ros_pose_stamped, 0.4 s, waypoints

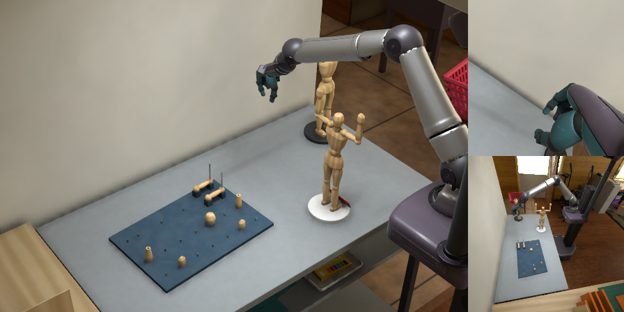R 754 53 271, 0 -5 -100, 100 -4 0, 16, tips 15 25 124, 15 69 126, 6 44 74, -10 40 66, -21 39 60. Base. Camera -703 1328 1517, 62 -49 -61, -62 -79 0
pose: {position: {x: 0.7535, y: 0.0527, z: 0.2710}, orientation: {x: 0.720, y: 0.693, z: -0.019, w: 0.017}}
gripper: {position: 0.0163}
thumb: {thumb_x: 0.0148, thumb_y: 0.0249, thumb_z: 0.1243}
index: {index_x: 0.0152, index_y: 0.0688, index_z: 0.1256}
middle: {middle_x: 0.0064, middle_y: 0.0435, middle_z: 0.0742}
ring: {ring_x: -0.0100, ring_y: 0.0399, ring_z: 0.0661}
little: {little_x: -0.0210, little_y: 0.0388, little_z: 0.0596}
base: {forward: 0.0000, left: 0.0000, turn_left: 0.000}

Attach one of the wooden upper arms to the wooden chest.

pose: {position: {x: 0.7502, y: 0.2057, z: 0.1957}, orientation: {x: 0.667, y: 0.739, z: -0.064, w: 0.069}}
gripper: {position: 0.0157}
thumb: {thumb_x: 0.0148, thumb_y: 0.0243, thumb_z: 0.1242}
index: {index_x: 0.0151, index_y: 0.0685, index_z: 0.1256}
middle: {middle_x: 0.0064, middle_y: 0.0436, middle_z: 0.0744}
ring: {ring_x: -0.0101, ring_y: 0.0398, ring_z: 0.0659}
little: {little_x: -0.0207, little_y: 0.0387, little_z: 0.0597}
base: {forward: 0.0002, left: 0.0000, turn_left: 0.000}
